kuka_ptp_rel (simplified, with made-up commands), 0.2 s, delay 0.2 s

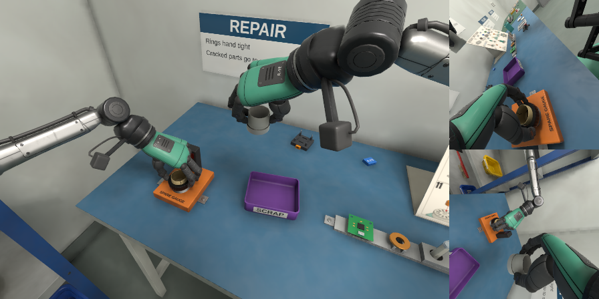R joints 96 50 -73 120 73 -61 -16, 514 -53 252, 55 -10 -83, 20 98 1, 34, tips 15 21 124, 23 71 125, 7 70 125, -10 43 56, -22 42 51. L joints 75 48 -73 89 105 -65 -71, 530 128 53, 16 -3 -99, 17 99 0, 50, tips 14 -13 124, 24 -78 125, 6 -79 126, -10 -43 56, -22 -42 51. Torso joints 221. Base. Head 1 32. Camera 156 2 479, 75 2 -66, 2 -100 0

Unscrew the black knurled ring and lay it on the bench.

R: GRIP(19.2)
L: PTP_REL {A1 0.33, A2 0.10, A3 0.21, A4 0.32, A5 0.04, A6 -0.35, A7 0.45}
L: GRIP(35.3)
